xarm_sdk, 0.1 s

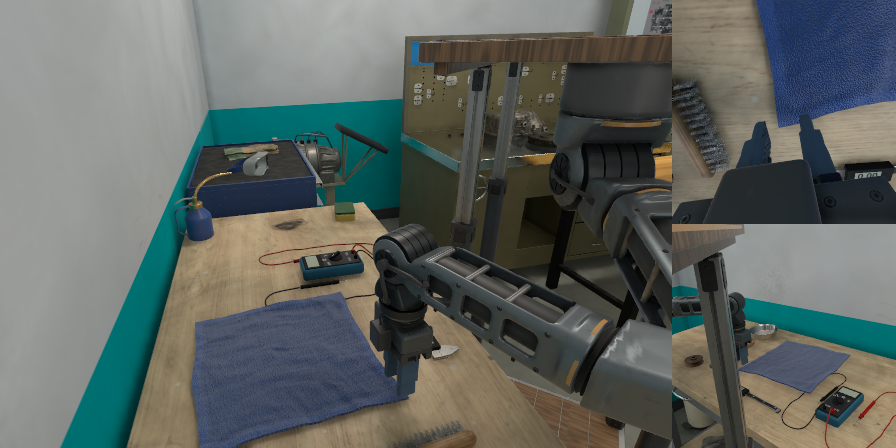R 598 -205 45, 0 0 -100, -63 -78 0, 32. Camera 1051 -25 530, -77 -49 -41, -53 85 -3
arm.set_servo_cartesian([597.6, -204.9, 45.4, 179.9, 0.2, -39.0])
arm.set_gripper_position(292)

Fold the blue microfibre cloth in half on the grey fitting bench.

arm.set_servo_cartesian([597.5, -204.8, 23.0, 179.8, 0.1, -39.0])
